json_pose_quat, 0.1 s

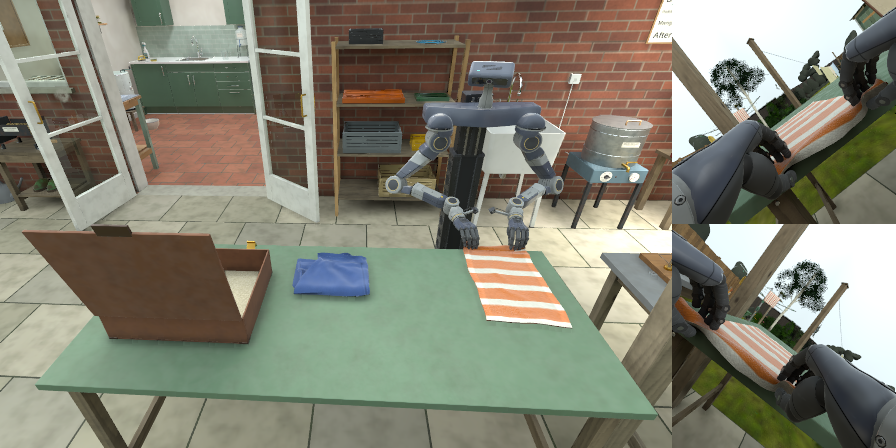R 460 -82 811, 61 15 -78, 76 15 63, 8, tips 15 40 121, 21 62 124, 4 63 124, -12 61 122, -27 64 110. L 462 83 811, 61 -16 -78, -76 17 -63, 19, tips 15 -31 124, 21 -64 125, 4 -64 125, -13 -62 122, -28 -64 109. Base. Camera 1811 -606 1744, -85 -5 -52, -5 100 -2
{"right": {"position": [0.460, -0.082, 0.811], "rotation": [0.202, 0.595, 0.730, 0.268], "gripper": 0.008, "thumb": [0.015, 0.040, 0.121], "index": [0.021, 0.062, 0.124], "middle": [0.004, 0.063, 0.124], "ring": [-0.012, 0.061, 0.122], "little": [-0.027, 0.064, 0.110]}, "left": {"position": [0.462, 0.083, 0.811], "rotation": [0.198, -0.587, 0.737, -0.269], "gripper": 0.019, "thumb": [0.015, -0.031, 0.124], "index": [0.021, -0.064, 0.125], "middle": [0.004, -0.064, 0.125], "ring": [-0.013, -0.062, 0.122], "little": [-0.028, -0.064, 0.109]}, "base": [0.000, 0.000, 0.000]}

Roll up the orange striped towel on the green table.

{"right": {"position": [0.463, -0.083, 0.812], "rotation": [0.202, 0.596, 0.730, 0.267], "gripper": 0.000, "thumb": [0.018, 0.059, 0.113], "index": [0.021, 0.047, 0.119], "middle": [0.004, 0.056, 0.122], "ring": [-0.012, 0.058, 0.122], "little": [-0.027, 0.061, 0.110]}, "left": {"position": [0.464, 0.082, 0.813], "rotation": [0.198, -0.588, 0.737, -0.269], "gripper": 0.012, "thumb": [0.015, -0.033, 0.124], "index": [0.021, -0.061, 0.125], "middle": [0.004, -0.060, 0.125], "ring": [-0.013, -0.061, 0.122], "little": [-0.028, -0.063, 0.109]}}
